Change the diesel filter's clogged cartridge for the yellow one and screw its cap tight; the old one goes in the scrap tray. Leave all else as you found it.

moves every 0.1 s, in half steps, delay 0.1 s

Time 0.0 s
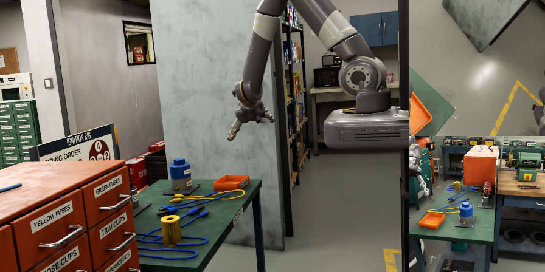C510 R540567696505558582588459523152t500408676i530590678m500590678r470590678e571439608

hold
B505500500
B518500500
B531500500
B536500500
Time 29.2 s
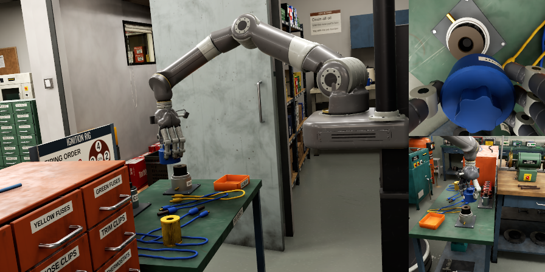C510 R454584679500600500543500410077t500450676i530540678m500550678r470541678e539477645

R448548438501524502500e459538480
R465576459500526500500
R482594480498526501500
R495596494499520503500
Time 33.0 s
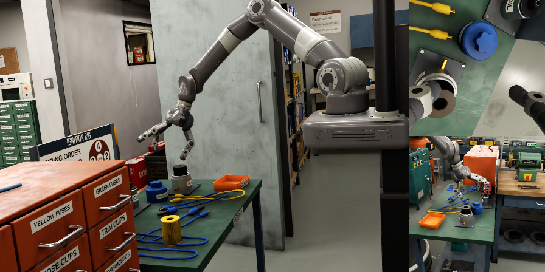C510 R458582679459591491409459503083t500443676i530624657m500549678r470624657e557461648

R547506542453574514500t500505500
R546508540448572512500
R541510536443570512500
R537514531443568512500m500501500
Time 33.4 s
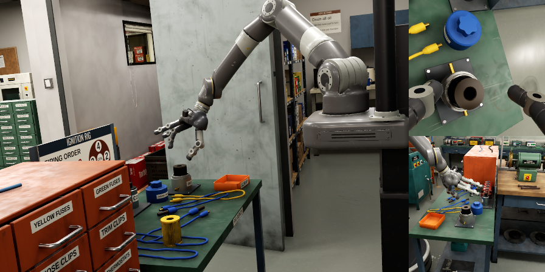C510 R469583688444582488434465566080t500446676i530625656m500550678r470625656e571462656

R529522524441566511500
R519522515451552508500
R508512507476524505500
hold
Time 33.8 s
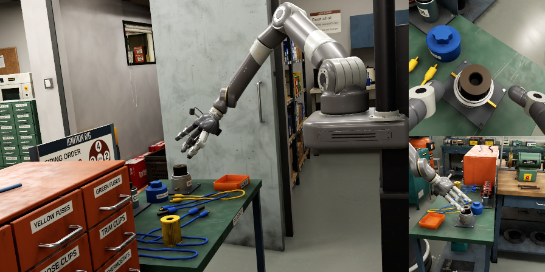C510 R475587694432572486477498597080t500447676i530625656m500550678r470625656e581469665

hold
hold
R488520497500500500500t500502500i500499501m500497500r500499501
R475540494t500508499i500496503m500488499r500496503
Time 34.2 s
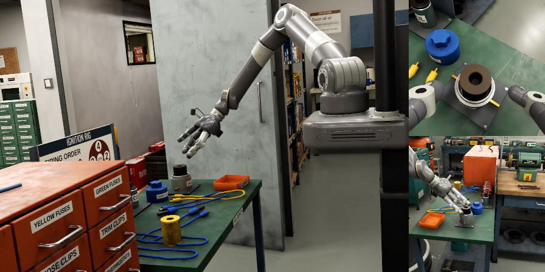C510 R475588694431571485479500598080t500447676i530625656m500550678r470625656e582469665

R470548492t500503500i500499501m500496500r500499501
R472544493t500510499i500496503m500487498r500496503
R478538495t500499500i500502498m500505500r500502498
R480532496m500506501
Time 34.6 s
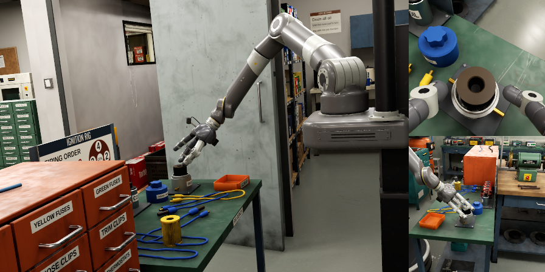C510 R469597693431571485479500598066t500452676i530623659m500542677r470623659e577478669

R488518497
hold
R500498500
hold
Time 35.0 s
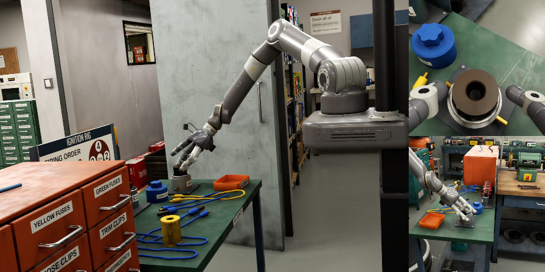C510 R466601692431571485479500598073t500451676i530624657m500547678r470624657e575482670

Rt500504500m500496500
Rt500512500m500488500
Rm500488500
Rt500512500m500488500
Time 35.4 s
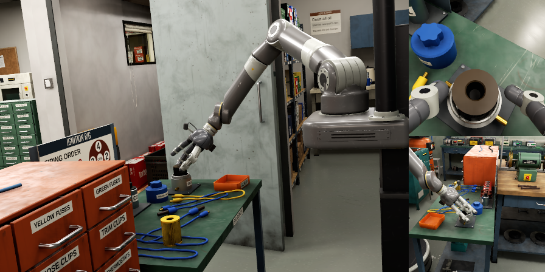C510 R466601692431571485479500598065t500455676i530624657m500543678r470624657e575482670

Rt500502500i500500501m500496499r500500501
Rt500505499i500496504m500491498r500496504
Rt500510497i500493506m500484495r500493506
Rt500513497i500490508m500480495r500490508
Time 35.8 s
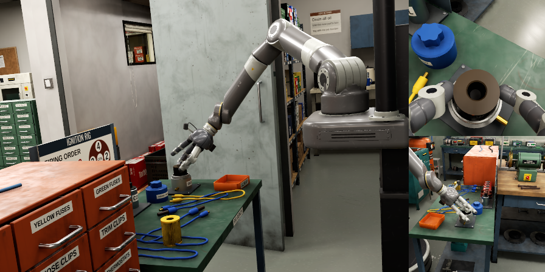C510 R466601692431571485479500598051t500461676i530624657m500536678r470624657e575482670

R500496500i500491507m500482495r500491507
R502476499t500515497i500494504m500480495r500495504
R502454499i500498502r500498502
R500438500500498500500r500499501
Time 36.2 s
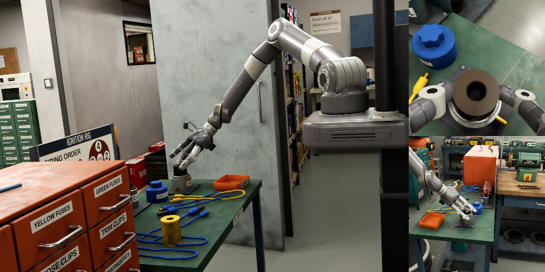C510 R466599692431571485479500598049t500462676i530609670m500534678r470610669e575480669

R503434501500494500500
R523432498499490498500i500499500
R549434496499488498500i500497502
R577456494500488500500i500496503r500499500
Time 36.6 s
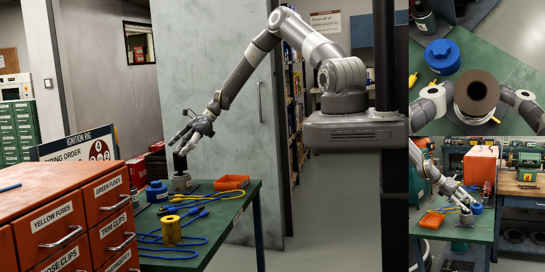C510 R468585692432571483475500597049t500463676i530608670m500534678r470608670e576469664

R597486493500488500500i500495503
R603502493500486500500i500499500r500498501
R603506493497486499500i500502499r500494503
R604508490497486499500i500499500
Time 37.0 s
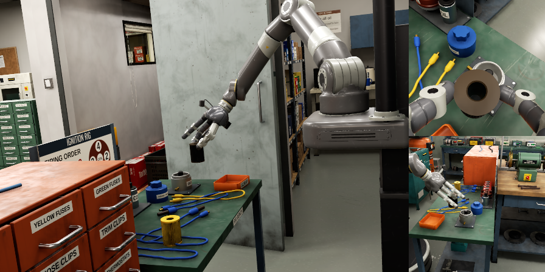C510 R488580690434571477467499594049t500463676i530603673m500534678r470607671e589462661

R602514491500486500500
R596532492500486500500i500501499r500495503
R581552494497486499500
R554566496497486499500
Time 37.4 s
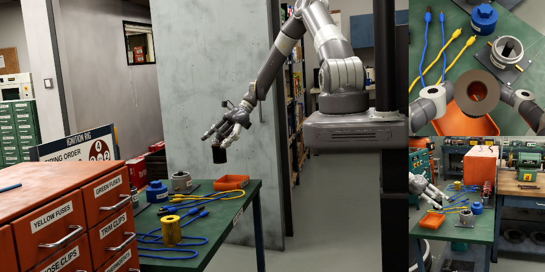C510 R510583688436571471457499590049t500463676i530599676m500534678r470601674e601461661

R526566499498488501500
R511542499
hold
hold
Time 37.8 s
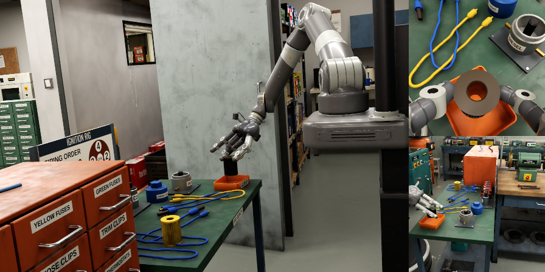C510 R518596688438570465450500587049t500463676i530602674m500534678r470598676e604470668

hold
R498528501
R500556500
R500558500
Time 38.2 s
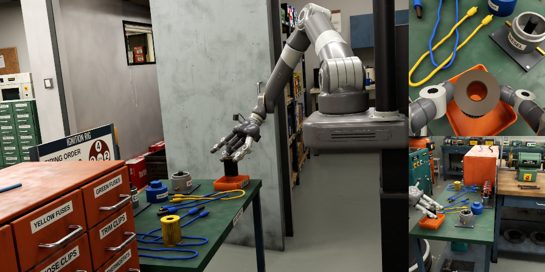C510 R518598688439571465450500587049t500463676i530602674m500534678r470598676e604471669

R500544500
R499524498
R500506500
hold
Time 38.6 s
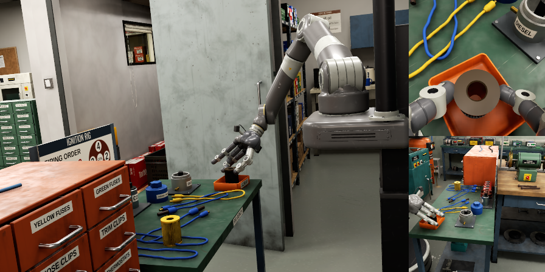C510 R518608687438570465450500587049t500463676i530602674m500534678r470597676e603479673

hold
Rt500510498i500504497m500484497r500500499
Rt500504499i500502499m500495499r500500499
Rt500499500i500501500m500501500r500501500
Rt500498500m500502500r500501500
